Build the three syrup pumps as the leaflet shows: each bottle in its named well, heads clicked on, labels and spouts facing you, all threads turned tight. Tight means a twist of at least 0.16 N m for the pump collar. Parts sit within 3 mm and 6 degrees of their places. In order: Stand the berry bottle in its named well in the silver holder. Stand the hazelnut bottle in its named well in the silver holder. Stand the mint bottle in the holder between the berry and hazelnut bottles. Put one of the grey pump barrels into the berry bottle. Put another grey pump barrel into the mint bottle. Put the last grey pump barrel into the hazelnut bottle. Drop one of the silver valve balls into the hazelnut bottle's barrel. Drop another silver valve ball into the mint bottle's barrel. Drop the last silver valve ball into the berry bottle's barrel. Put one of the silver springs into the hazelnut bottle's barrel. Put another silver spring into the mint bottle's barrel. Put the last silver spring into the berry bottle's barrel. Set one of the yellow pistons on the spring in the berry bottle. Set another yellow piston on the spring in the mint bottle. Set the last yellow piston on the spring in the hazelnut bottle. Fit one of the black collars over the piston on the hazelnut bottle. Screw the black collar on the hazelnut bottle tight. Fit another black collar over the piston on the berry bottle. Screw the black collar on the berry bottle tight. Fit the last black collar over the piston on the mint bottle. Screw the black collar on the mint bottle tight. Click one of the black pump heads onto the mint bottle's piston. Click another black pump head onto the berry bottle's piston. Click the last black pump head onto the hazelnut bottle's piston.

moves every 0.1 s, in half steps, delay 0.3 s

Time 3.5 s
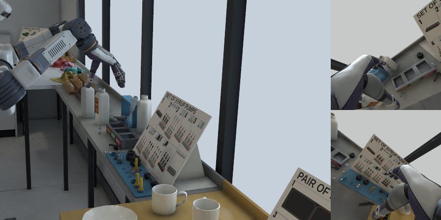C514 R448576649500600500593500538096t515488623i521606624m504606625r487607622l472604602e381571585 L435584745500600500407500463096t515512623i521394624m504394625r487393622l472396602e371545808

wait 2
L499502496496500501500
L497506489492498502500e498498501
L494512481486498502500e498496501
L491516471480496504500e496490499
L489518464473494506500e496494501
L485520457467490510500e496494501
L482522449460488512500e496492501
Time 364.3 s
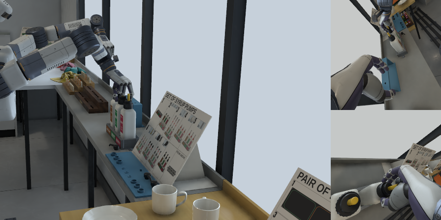C514 R455612743500600499592500461038t507522623i525572625m505576625r490543556l478541551e425541674 L419584835500600500441500581052t515487624i523419626m506419625r490460566l479461559e336555826

Ri500497500r500500502l501499504
Rt501502500r500500502l500501503
Rt501501500r500500502l500500502
Rr500500502
Rr500500502
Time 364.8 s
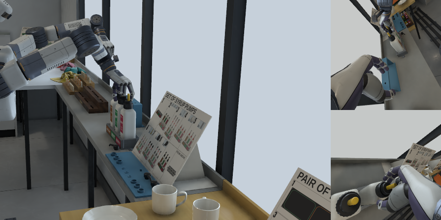C514 R455612743500600499592500460053t514512624i524581625m506581625r490540563l479539558e425541674 L419584835500600500441500581052t515487624i523419626m506419625r490460566l479461559e336555826

R500494500
R500480500
R502462499
R502444499e488472493
R502440493500498500500e488468483
R506442477500492500500e493466464
R513460452500484500500
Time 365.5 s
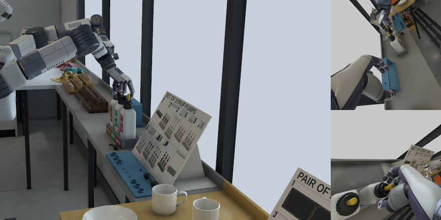C514 R455609743500600499592500460053t515513624i524580625m506581625r490540566l478539559e424539673 L419584835500600500441500581052t515487624i523419626m506419625r490460566l479461559e336555826

R524478426500474500500
R528494408501468502500
R531500401501466502500e516496374
R528500408500468500500e507500379
R522498422500472500500e502504397
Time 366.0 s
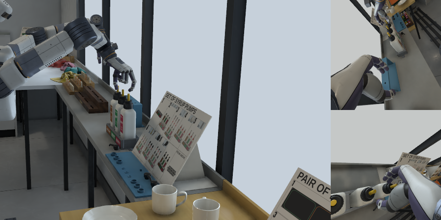C514 R457597735500600499595500470053t515513624i524580625m506581625r490540566l478539559e424532662 L418584835500600500441500581052t515487624i523419626m506419625r490460566l479461559e336555826

R517500438500478500500e500510418
R513500459500486500500
R508502477500492500500
R503500491500496500500
hold
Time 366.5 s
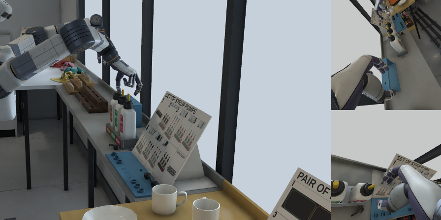C514 R463596716500600500600500493053t515513624i524580625m506581625r490540566l478539559e426533634 L419584835500600500441500581052t515487624i523419626m506419625r490460566l479461559e336554826

hold
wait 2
Rt500498500i499503501m500496499
Rt500491501i497511502m499480489
Rt500482500i494519500m499466470
Rt500479499i494519498m500470461
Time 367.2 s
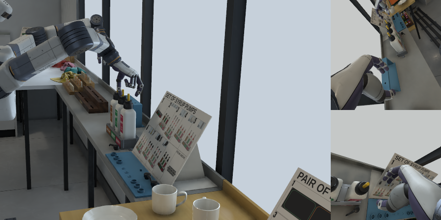C514 R464597711500600500600500499053t515513624i524580625m506581625r490540566l478539559e426534630 L419584835500600500441500581052t515487624i523419626m506419625r490460566l479461559e336555826

Rt500484498i494513497m501485464
Ri497506498m501497480
Rm501500491
Rm500500497
R501502498t501508501i500496501
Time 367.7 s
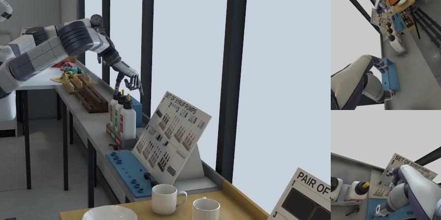C514 R464597711500600500600500499069t515490624i517604624m506544584r490540566l478539559e426534630 L419584835500600500441500581052t515487624i523419626m506419625r490460566l479461559e336555826

R505506488500496500500t500517502i499489502
R509514474500490500500t500515501i499487501
R513522459500484500500t500512500i500487500
R515528445500480500500t500511500i500489500
R517530440500478500500t500513500i500488500e491528428
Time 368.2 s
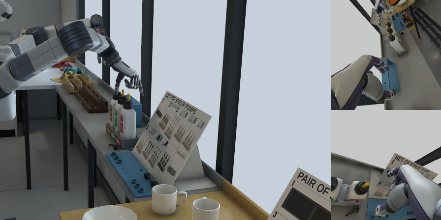C514 R464597711500600500600500499061t515496624i515600625m506543575r490540566l478539559e426534629 L419584835500600500441500581052t515487624i523419626m506419625r490460566l479461559e336555826

R519530440500478500500t500512500i500488500e488530426
R518528442500476500500t500504500i500493500e485532429
R517530440500478500500t501508499i501491499m500500499r500500499e485538429
R517530440500476500500t500500499i500496500m501500500r500500501e482536432
R517530440500478500500t500502499i500495499m501500500r500500501
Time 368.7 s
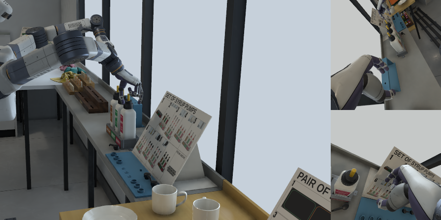C514 R468603698500600500599500516030t515517625i515579626m506543575r490540566l478539559e425541614 L419584835500600500441500581052t515487624i523419626m506419625r490460566l479461559e336555826

R517532440500478500500t501516497i502483496m500500498r500500498l501500499
R517532440500478500500t500503500i500497500m499500500r500500499l501500500
R517530440500478500500t499497501i499506501r500500501l500500501
R517530440500478500500t499491502r500500501l500500501
R517530440500478500500e473548452
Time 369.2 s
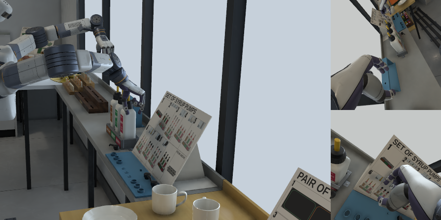C514 R472610685500600499594500533021t515521624i515571625m507543574r490540566l478539559e421550598 L419584835500600500441500581052t515487624i523419626m506419625r490460566l479461559e336554826

R519530440500476500500
R519530440500476500500
R520530442502476499500
R518532442500478500500
R517530440500478500500
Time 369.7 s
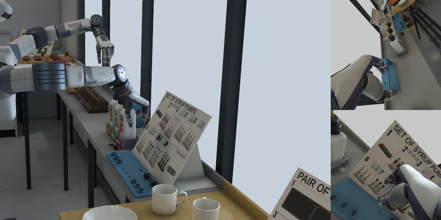C514 R477618669500600499585501552022t515521625i515573625m506543574r490540566l479539560e414561586 L419584835500600500441500581052t515487624i523419626m506419625r490460566l479461559e336555826

R517530440500478500500
R517530440500478500500
R517530440500476500500
R517530440500476500500
R517532440500476500500
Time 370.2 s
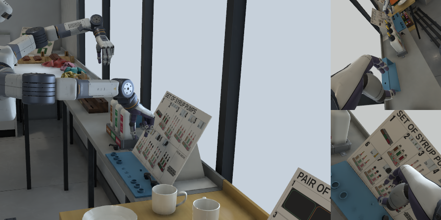C514 R481625656500600500575500566023t515521625i515573625m506543574r490540566l479539560e408568579 L419584835500600500441500581052t515487624i523419626m506419625r490460566l479461559e336555826

R517532440500478500500
R518530442500478500500e502506501
R518530442500478500500e506500505
R515524454499480498500e508500506
R510518465499486498500e505508503
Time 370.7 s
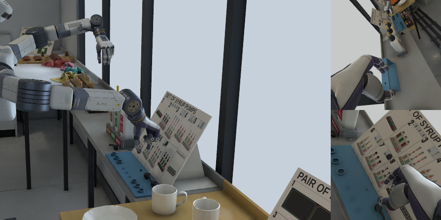C514 R486633640500600500559500581023t515521625i515573625m506543574r490540566l479539560e406572576 L419584835500600500441500581052t515487624i523419626m506419625r490460566l479461559e336555826

R505510482
hold
R502498499500498500500
R500500500
R500500500
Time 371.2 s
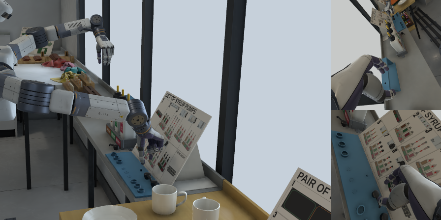C514 R489639630500600500547500588023t515521625i515573625m506543574r490540566l479539560e407573577 L419584835500600500441500581052t515487624i523419626m506419625r490460566l479461559e336555826

hold
hold
R500512500500502500500
R502526499
R502540499498502501500
R504544499498502501500
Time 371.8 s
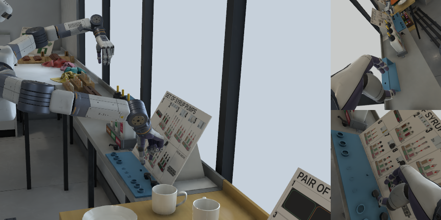C514 R489639630500600500547500589023t515521625i515573625m506543574r490540566l479539560e407573577 L419584835500600500441500581052t515487624i523419626m506419625r490460566l479461559e336555826

R502546499500502500500
R500542500
R500532500
R500522500
hold
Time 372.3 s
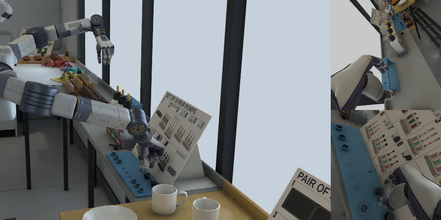C514 R489647629500600499548501588023t515521625i515573625m506543574r490540566l479539560e409575578 L419584835500600500441500581052t515487624i523419626m506419625r490460566l479461559e336555826

hold
R500500500
hold
hold
Rt500512500i500490501
hold
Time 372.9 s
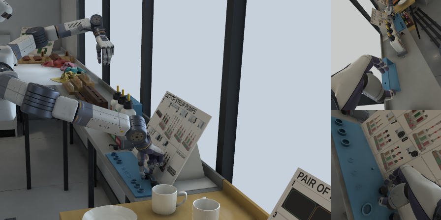C514 R489652630500600500548500588023t515521625i515573625m506543574r490540566l479539560e409576579 L419584835500600500441500581052t515487624i523419626m506419625r490460566l479461559e336555826

Rt500507500i500492500
Ri500496499
Rt501509497i501489497m500500499r500500499l500500499
Rt502518494i503482494m500500497r500500497l500500497
Rt503522492i504478492l501500497
Rt503523492i504477491m500500497r500500497
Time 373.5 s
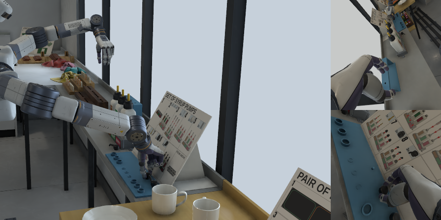C514 R489653629500600500548500588011t515529625i515566626m506543574r490540566l479539560e409576579 L419584835500600500441500581052t515487624i523419626m506419625r490460566l479461559e336555826

Rt503525491i504475490m500500497r500500497l501501498
Rt503526490i504474489m500500497r500500497l500500498
Rm500500497r500500497l500500498
Rt503525490m500500497r500500497l500500498
Rt505525491m500500497l500501498
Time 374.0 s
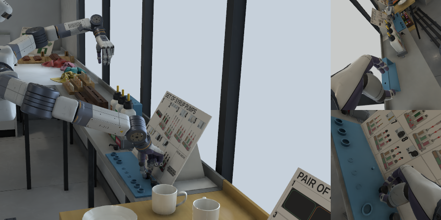C514 R489653629500600500548500588008t515530624i516564626m506543570r490540562l479539556e409576579 L419584835500600500441500581052t515487624i523419626m506419625r490460566l479461559e336555826

R500498500
R500484500t506524491i502475490m500501497r499501498l500501498
R499466502t505523491i501476490
R491444513500504500500e484480490
R481428527500506500500t506526490i502474489r500502499l500501499
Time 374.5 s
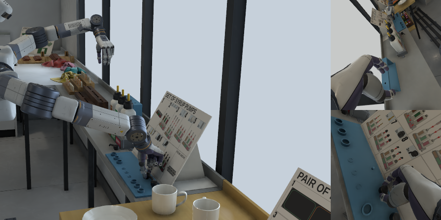C514 R489653629500600500548500588008t514531624i518564626m506544565r491540558l479540553e409576579 L419584835500600500441500581052t515487624i523419626m506419625r490460566l479461559e336555826

R467418543500510500500i505475490m500501500
R458418555500514500500t503526490
R456418561500516500500
R456418561500516500500t505528489i498472487
R454416562501516502500t509532486i497467483
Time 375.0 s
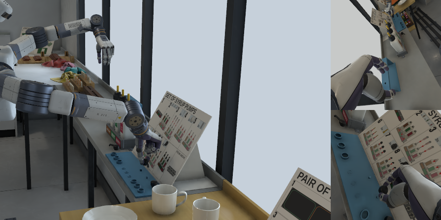C514 R486639634500600500552500586009t517530624i516563625m506545563r490542556l478542551e405573576 L419584835500600500441500581052t515487624i523419626m506419625r490460566l479461559e336555826

R454416562501516502500t511533485i500465482
R454416562501516502500t510532486i505468485
R456418561500516500500t506529488i505472488e509472510
R456418561500516500500t501526490i504475490e512466513
R455420564500516500500t498524491i504477491e519458521
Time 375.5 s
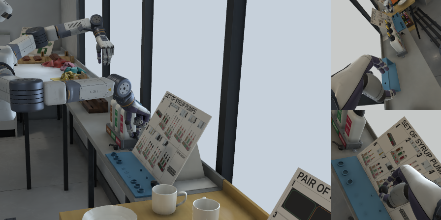C514 R475618649500600500563500578009t516530624i516563625m506545563r490542556l478542551e402570573 L419584835500600500441500581052t515487624i523419626m506419625r490460566l479461559e336555826

R454428570501520502500t498523492
R455436580501526502500t498522492i504478492
R456456591501532502500
R459472600500538500500i504479492e547424573
R463486605500542500500t500523492i504478491
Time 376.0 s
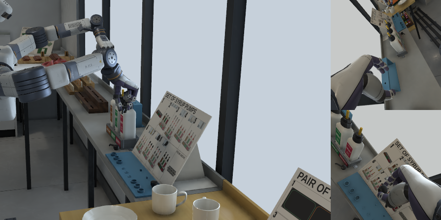C514 R464598665500600500574500568009t519530624i515563625m506545563r490542556l478542551e405562577 L419584835500600500441500581052t515487624i523419626m506419625r490460566l479461559e336555826

R465494607500544500500
R469500610501546502500t500524491i503476490
R468502608501546502500t501526490i504474490e540428640
R468502608500546500500t501527489i505473489e530434648
R469500610500548500500e518442655
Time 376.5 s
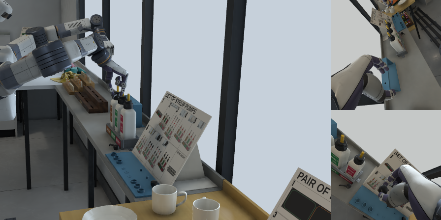C514 R455592686500600500590500544009t517530624i516564625m506545563r490542556l478542551e417544596 L419584835500600500441500581052t515487624i523419626m506419625r490460566l479461559e336555826

R475500610500550500500t502527490e511458660
R486500611500550500500e501472661
R505500611500552500500e494490661
R524500606502552499500t502525490i504474489e490506652
R536500591502548499500e488516631
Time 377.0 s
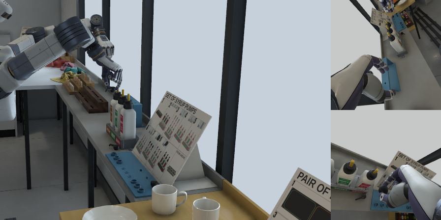C514 R447592716499600499600501502009t516531624i516564625m506545563r490542556l478542551e424530633 L419584835500600500441500581052t515487624i523419626m506419625r490460566l479461559e336555826

R539500572502540499500t502524491i504475490
R532500549500528500500
R522500531499518498500
R510500514t503525490i503474489
R504500505t504526490i503473489
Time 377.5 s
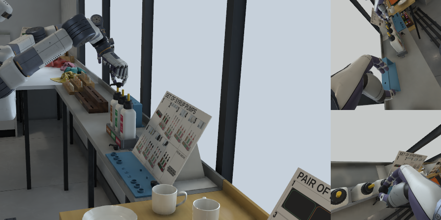C514 R452592740499600500592501462009t515531624i516564625m506545563r490542556l478542551e422531667 L419584835500600500441500581052t515487624i523419626m506419625r490460566l479461559e336554826

hold
hold
hold
R502508499502502499500t504525491i505475490
R504518499
